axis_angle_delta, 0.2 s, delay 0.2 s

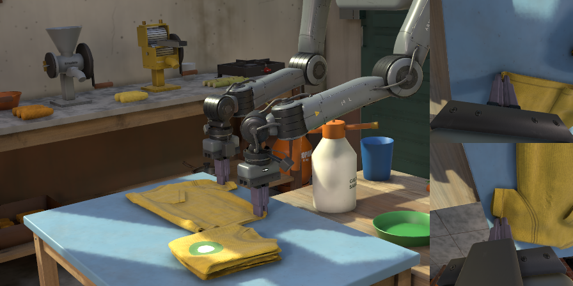R 458 -181 795, 0 0 -100, 100 8 0, 3. L 514 92 795, 0 0 -100, 100 7 0, 4. Base. Camera 1320 1324 1337, -47 -85 -24, -86 50 -6

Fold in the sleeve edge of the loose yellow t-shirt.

right position: -0.9 -0.1 0.2; rotation: -0.41 0.91 0.04 0.2; gripper: 0.6
left position: -1.0 0.0 0.3; rotation: -0.11 0.99 0.04 0.2; gripper: 0.5
